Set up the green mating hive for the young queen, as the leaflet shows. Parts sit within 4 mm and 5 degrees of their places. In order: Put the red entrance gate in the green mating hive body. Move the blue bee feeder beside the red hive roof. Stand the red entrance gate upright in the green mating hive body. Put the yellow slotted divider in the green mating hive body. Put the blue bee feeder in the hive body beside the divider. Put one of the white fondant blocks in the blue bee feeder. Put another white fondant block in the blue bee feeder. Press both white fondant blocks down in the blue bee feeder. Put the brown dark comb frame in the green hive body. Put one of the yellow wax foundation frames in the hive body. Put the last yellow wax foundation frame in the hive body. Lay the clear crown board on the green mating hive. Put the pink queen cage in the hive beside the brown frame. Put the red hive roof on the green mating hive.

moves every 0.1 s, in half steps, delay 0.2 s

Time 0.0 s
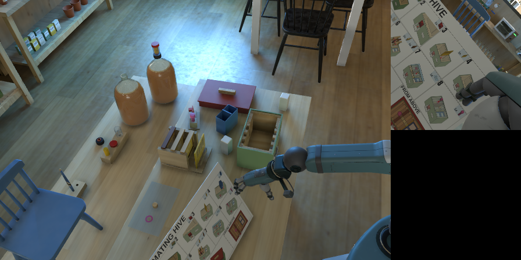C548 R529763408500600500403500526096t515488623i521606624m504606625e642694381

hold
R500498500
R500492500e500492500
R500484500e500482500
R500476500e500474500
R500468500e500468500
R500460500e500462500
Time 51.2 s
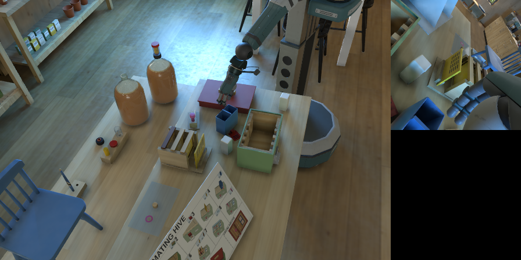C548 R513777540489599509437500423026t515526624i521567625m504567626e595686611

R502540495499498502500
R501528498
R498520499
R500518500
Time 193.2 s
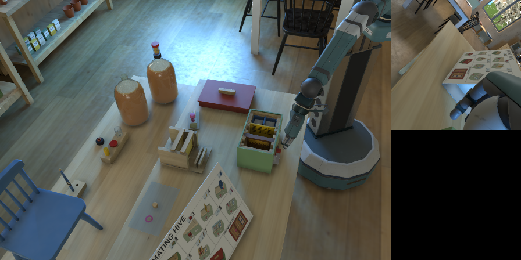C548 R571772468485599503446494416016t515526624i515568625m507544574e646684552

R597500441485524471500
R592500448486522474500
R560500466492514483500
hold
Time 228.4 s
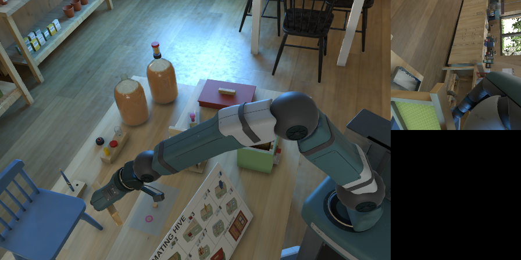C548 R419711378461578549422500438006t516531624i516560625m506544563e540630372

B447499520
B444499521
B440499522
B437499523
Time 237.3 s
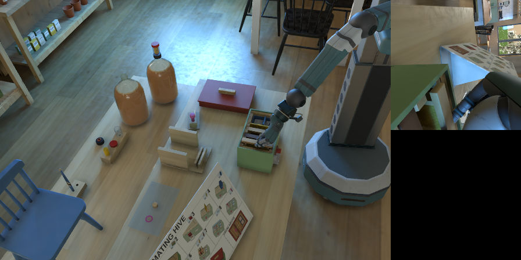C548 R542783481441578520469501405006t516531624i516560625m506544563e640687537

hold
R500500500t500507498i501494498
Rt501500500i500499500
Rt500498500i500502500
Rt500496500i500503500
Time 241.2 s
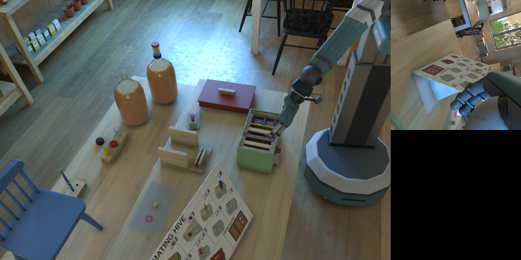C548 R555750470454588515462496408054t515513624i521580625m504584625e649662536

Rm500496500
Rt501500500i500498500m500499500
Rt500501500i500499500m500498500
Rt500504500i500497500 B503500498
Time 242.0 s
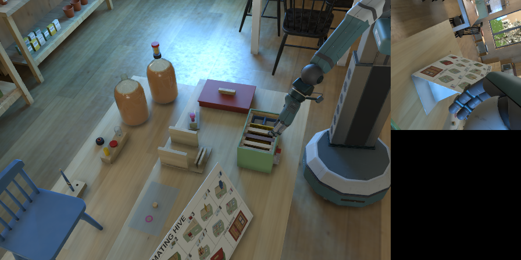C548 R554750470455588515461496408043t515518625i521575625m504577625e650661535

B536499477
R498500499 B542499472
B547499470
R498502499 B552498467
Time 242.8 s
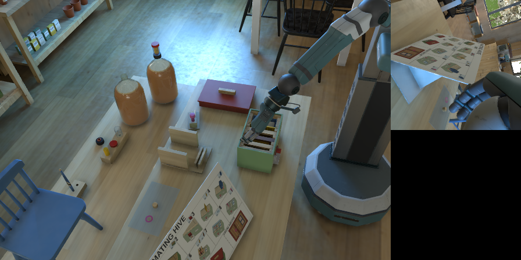C548 R528750463458588522447496416044t515517625i521576626m504577625e634661514

R499500502 B571497452
B573497452
B576496452
B577496450
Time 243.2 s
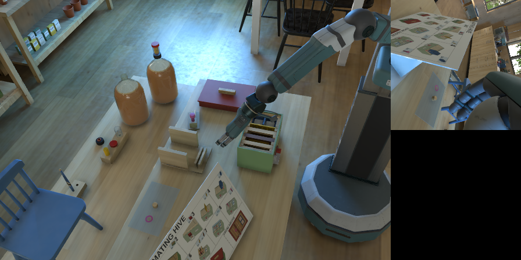C548 R506750460461588528436496423044t515517625i521576626m504577625e618661498

B577496451
B577496452
B576496452
B575496453
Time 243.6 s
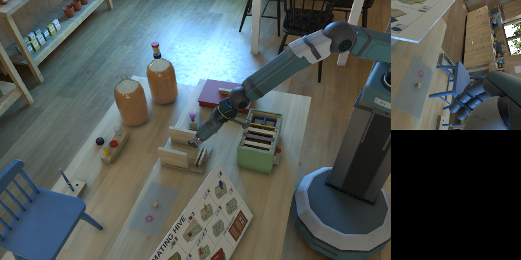C548 R481750461466588533426496433044t515517625i521576626m504577625e597661482

B573497454
B570497456
B567497457
B563497459
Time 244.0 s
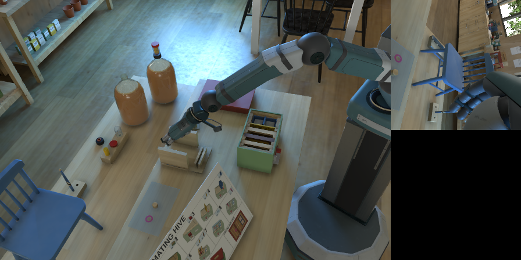C548 R457750464471588538417496444044t515517625i521576626m504577625e575661469

B560497462
B555498465
B550498469
B544498473
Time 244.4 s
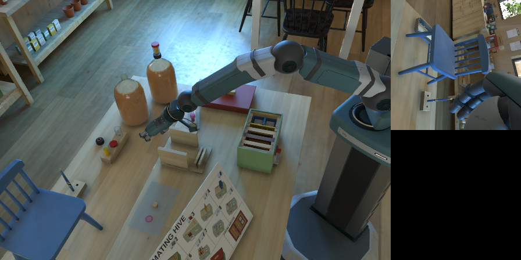C548 R438750471475588541411496455044t515517625i521576626m504577625e555661461

R502498501 B538499476
B532499481
B526499484
R503498499 B520499488
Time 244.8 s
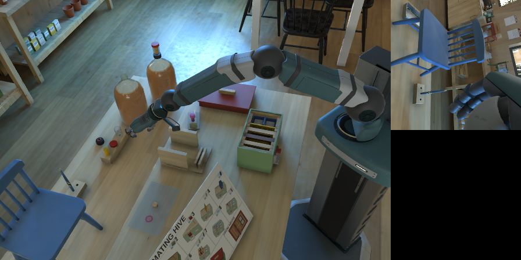C548 R425750475479588543408496462044t515517625i521576626m504577625e540661456

B513499493
hold
hold
R501498503
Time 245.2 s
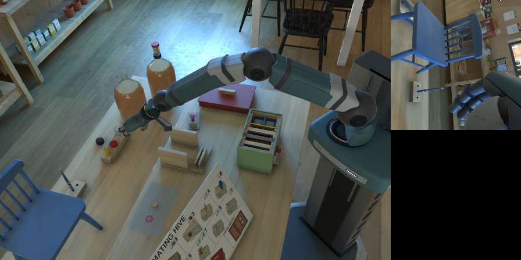C548 R420750477480588543407496464044t515517625i521576626m504577625e533661454

hold
hold
hold
hold
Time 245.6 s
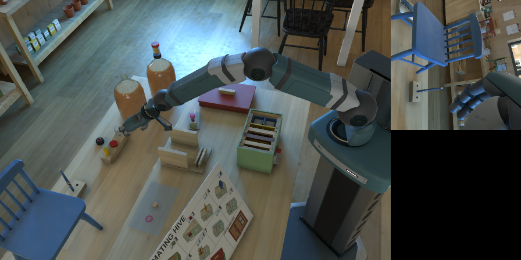C548 R420750477480588543407496464044t515517625i521576626m504577625e533661454

hold
hold
R504532467490506498500 B500500500
R508564435479510497500
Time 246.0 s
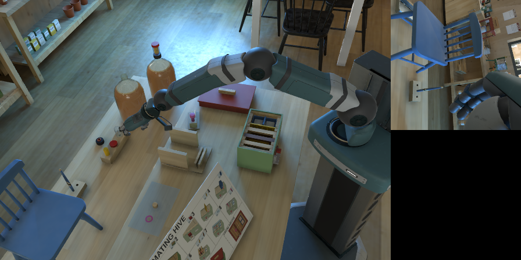C548 R420750478480588543407496465044t515517625i521576626m504577625e533661454

R511582419476514495500
R513582418474514495500
R517582420475514493500
R517582420477514494500
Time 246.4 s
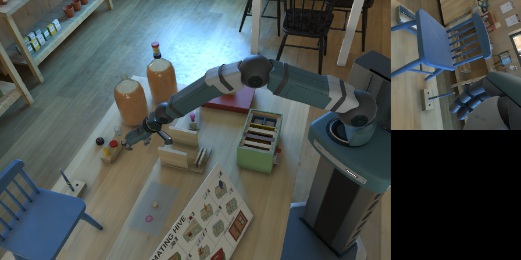C548 R422762465485594532404494472044t515517625i521576626m504577625e531665451

R520582419477514494500
R521584420477516492500
R522582422477516492500
R523584425477516492500
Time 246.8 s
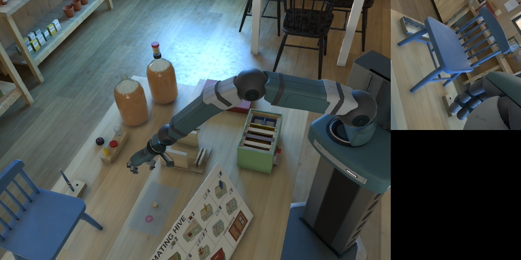C548 R426780448492598517402495483044t515517625i521576626m504577625e527672445

R521588435481514493500
R520590447485512493500
R512560470
hold
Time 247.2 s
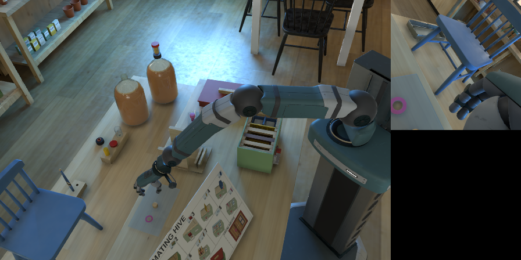C548 R431798434499600503400499495044t515517625i521576626m504577625e524683439

R501500498499500502500
hold
hold
R498526499
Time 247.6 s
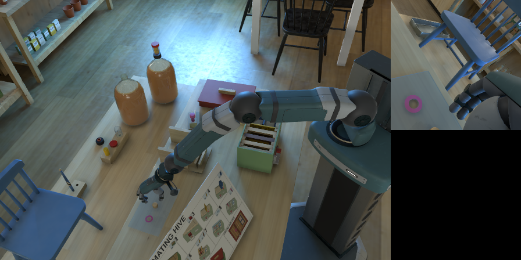C548 R432803431500600500400500497044t515517625i521576625m504577625e524688438

R501548498
R501552498
R498534499
R500524500
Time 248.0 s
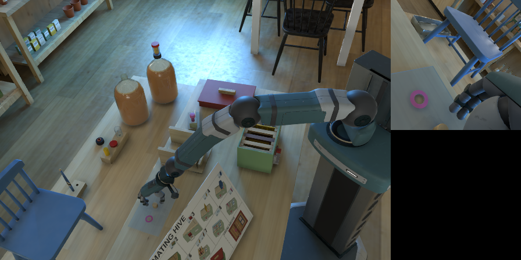C548 R432809431500600500400500496044t515517625i521576626m504577625e523693438

R502518501
hold
hold
hold
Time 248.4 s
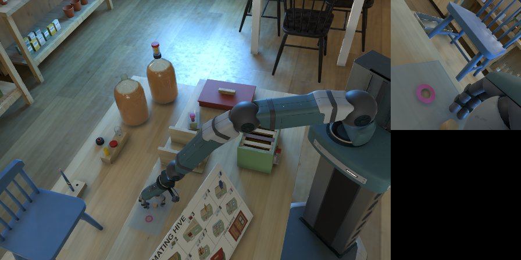C548 R432814431500600500400500496044t515517625i521576625m504577625e523699438

Rt500505500i500495500m500495500
hold
Rt500505500i500495500m500495500
Rt500505500i500494500m500495500
Rt500504500i500495500m500495500
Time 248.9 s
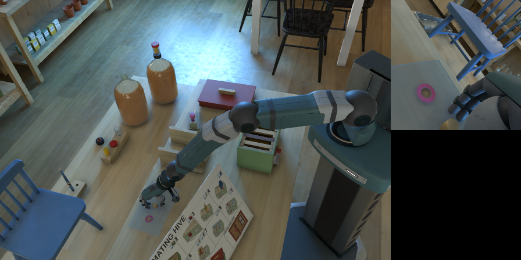C548 R432814431500600500400500496036t515521625i521572625m504572625e523699438

Rt500505500i500494500m500495500
Rt500505500i500494500m500495500
Rt500505500i500494500m500495500
Rt500505500i500494500m500495500
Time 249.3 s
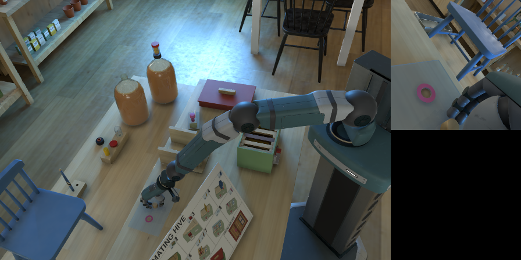C548 R432814431500600500400500496026t515525625i521566626m504567625e523699438

Rt500505500i500494500m500495500
Rt500505500i500499500m500495500
Rt500501500m500494500
Rt500509498i500493498m500498499
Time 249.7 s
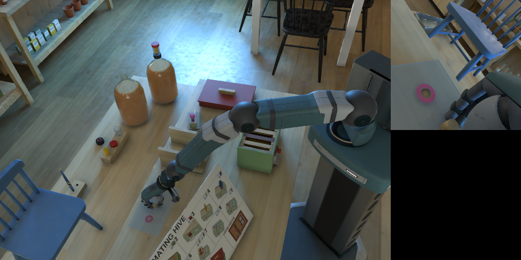C548 R432814431500600500400500496016t515529625i521560626m504561626e523699438

Rt501516495i499487496m500496497
Rt502523492i499485494m500495496
Rt501518494i499488496
Rm501495498
R500492500t502517494i499488496
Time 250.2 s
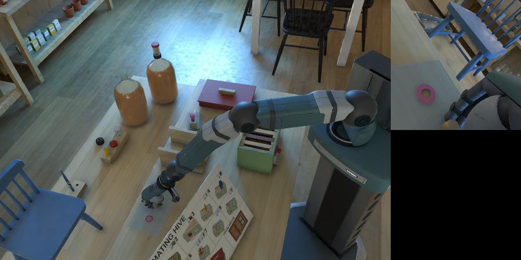C548 R432814431500600500400500496013t515531625i521558626m504560625e523699438

R500480500t502518494m501494498
R501462503
R505446509500502500500i499487495
R516430523500504500500t502520493i499486494m500493497
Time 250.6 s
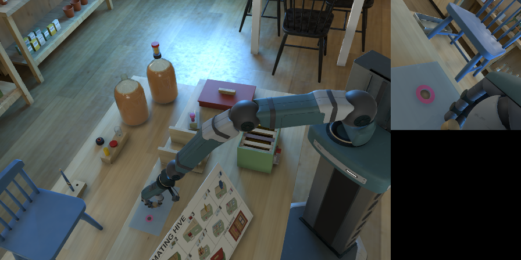C548 R432812431500600500400500496013t515531624i521559626m504560625e523697438

R530418536500506500500t502521493i499485494
R542414548500508500500
R549416556501510498500
R550416558499510497500i498486495
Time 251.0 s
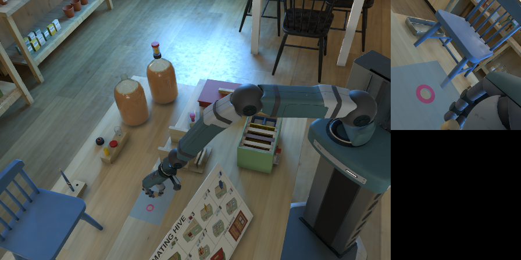C548 R437797436499600500400499500013t515531624i522558626m504560625e525682440

R552418559501510498500
R557424563500512500500
R560434571500514500500
R562448581501516498500
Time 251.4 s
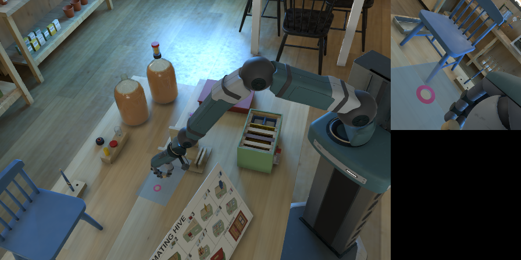C548 R447780448499600500400499507013t515531624i521558626m504560625e531662445

R564464586501516498500
R566480592501518498500
R561490587501518498500
R541496559501512498500
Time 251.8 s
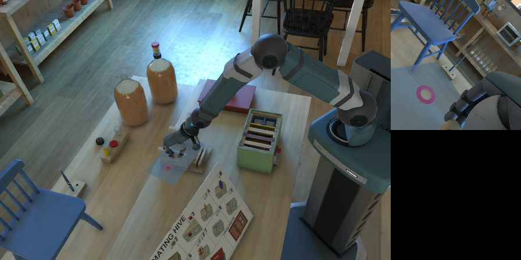C548 R460771464499600500402499518013t515531624i521558626m504560625e540649452

hold
R502500505500502500500
hold
hold
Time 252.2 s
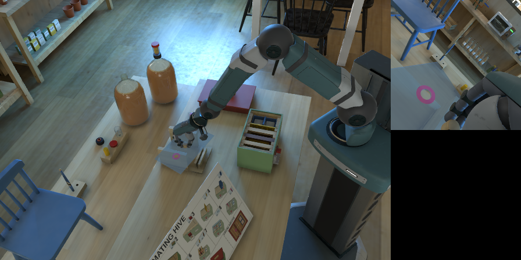C548 R467770473500600500403500525013t515531624i521558626m504560625e544645457

hold
hold
R499498513499504502500
R496498523497508503500
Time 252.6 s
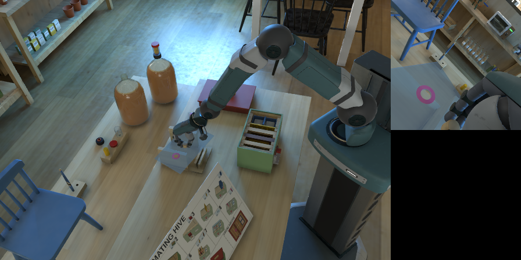C548 R467770473500600500403500525013t515531624i521558626m504560625e544645457

R498498519
hold
R502498501500500500500
hold
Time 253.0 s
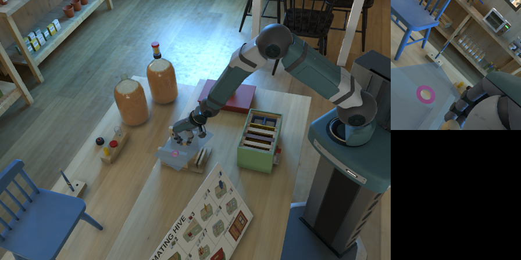C548 R466770476499600499404499529013t515531624i521558626m504560625e544645459

hold
R499500502
B498500501
B492500504
B483500508
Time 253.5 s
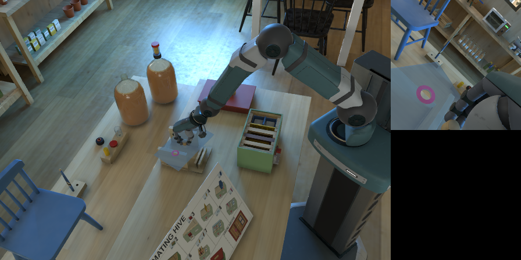C548 R466770476499600499404499529013t515531624i521558626m504560625e544645459

B473500513
B464500516
B456499521
R501498498 B450499525
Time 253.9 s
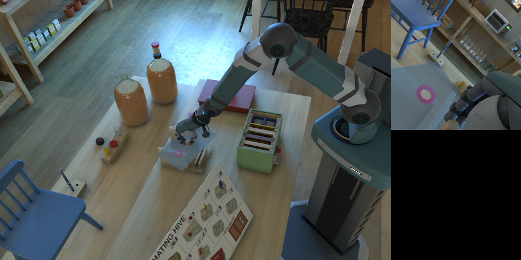C548 R470770477499600499404499527013t515531624i521558626m504560625e549645461

B443499528
B437499529
B432498533
B429498535
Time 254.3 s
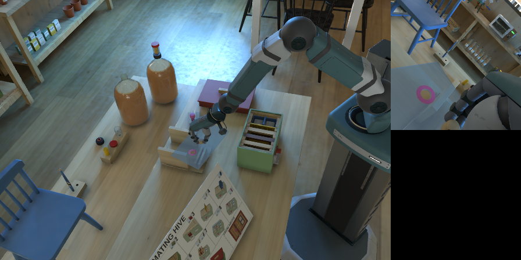C548 R485770478499600499402499520013t515531624i521558626m504560625e565645467

B427498535
B427498535
B427497537
B429497536
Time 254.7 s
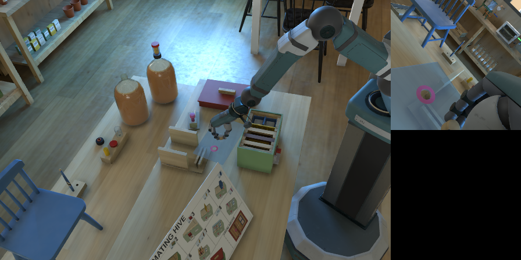C548 R506770482499600499401499511013t515531624i521558626m504560625e586645479

B430498533
B435498529
B440498528
B447498527
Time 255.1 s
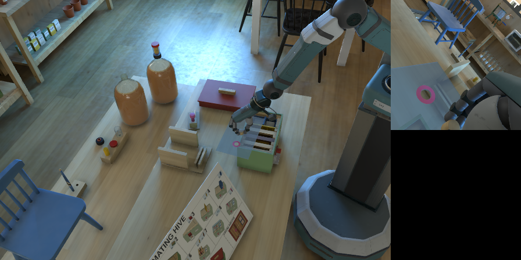C548 R527770488499600498400499500013t515531624i521558626m504560625e607645493

B453499522
B461499518
R499500502t504521493i499486494 B469499514
B479499510
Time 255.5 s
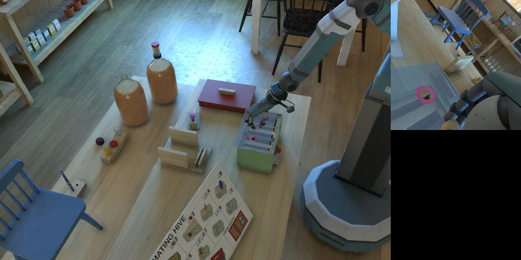C548 R543770494499600498400499493013t515531624i521558626m504560625e622645506

B488500505
hold
hold
hold
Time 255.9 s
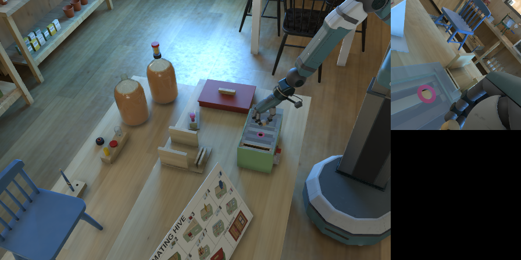C548 R550770498499600498401499490013t516531624i521558626m504560625e628645512

hold
hold
hold
R495516511497504501500
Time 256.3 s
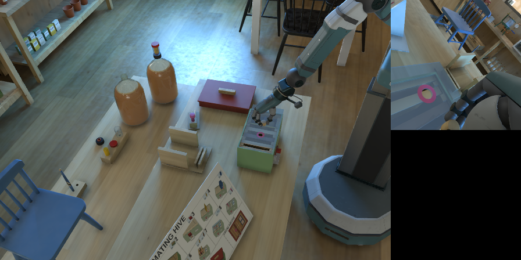C548 R549770498499600498401499490013t516531624i521558626m504560625e628645512

R492530518497508503500
R493536516497506503500
R495526506
R500516500
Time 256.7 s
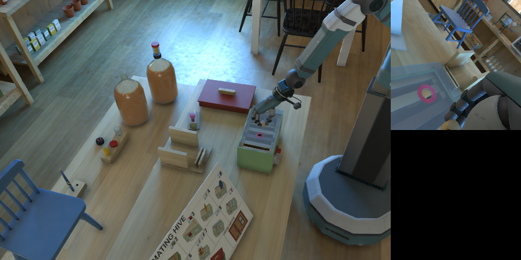C548 R549773499499600497400498492013t516531624i521558626m504560625e626648512

R502504501t502521493m501493497
R501500503
hold
hold
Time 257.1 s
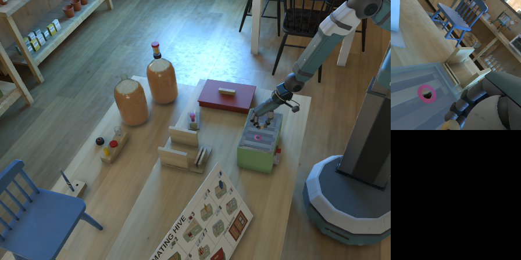C548 R548777500498600497400497493013t516531624i521558626m504560625e624651512

hold
R500506500501498498500
R500514500503496497500
R500518500
R498516499
